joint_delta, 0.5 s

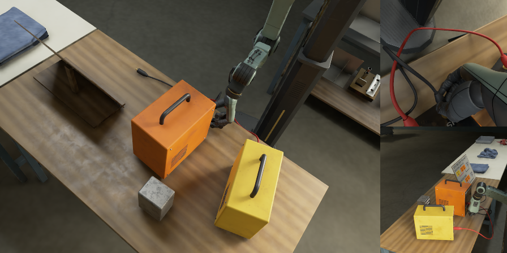R joints -86 -10 122 -6 -93 -104, 176 362 69, 69 33 -65, -70 9 -70, 14, tips 21 48 148, 31 82 150, 8 80 149, -14 52 67. Torso joints 712. Base. Camera 49 1135 1118, 14 -55 -83, -91 -40 12

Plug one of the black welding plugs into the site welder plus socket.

R503507494501503498486t503526489i498486496m499486494r500500500 B500500500
